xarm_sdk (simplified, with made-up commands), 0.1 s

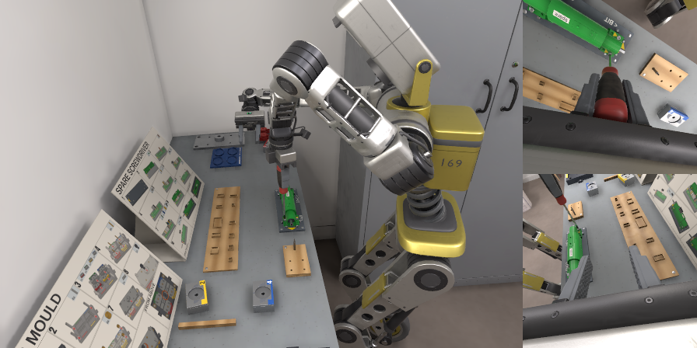R 544 -189 192, -21 86 -47, 97 24 0, 50. L 361 38 180, 0 0 -100, -57 82 0, 29. Base. Camera 128 903 758, 28 -81 -52, -96 -29 -7
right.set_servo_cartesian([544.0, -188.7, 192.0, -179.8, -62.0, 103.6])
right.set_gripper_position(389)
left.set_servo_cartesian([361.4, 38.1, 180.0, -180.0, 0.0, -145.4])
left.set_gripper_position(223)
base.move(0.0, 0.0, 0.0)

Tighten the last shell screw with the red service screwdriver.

right.set_servo_cartesian([544.3, -188.7, 191.7, -179.8, -62.0, 103.6])
left.set_servo_cartesian([361.4, 38.1, 174.0, -180.0, 0.0, -153.9])
left.set_gripper_position(171)
